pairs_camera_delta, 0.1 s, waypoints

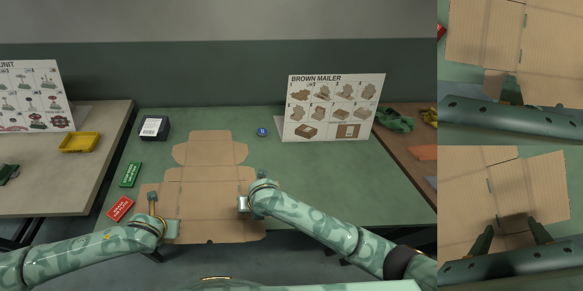R 112 216 640, -1 43 90, 100 -2 2, 69. L -165 259 610, 2 30 95, 100 4 -4, 0. Base. Camera 671, 0 -65 -76

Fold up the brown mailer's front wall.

R: position x=-23 y=-15 z=+9 rotation rx=-4.3 ry=+0.4 rz=-0.2 grip=+20 | L: position x=+8 y=+17 z=-14 rotation rx=+2.2 ry=+3.3 rz=+3.4 | base forward=+0 left=+0 turn_left=+0.0
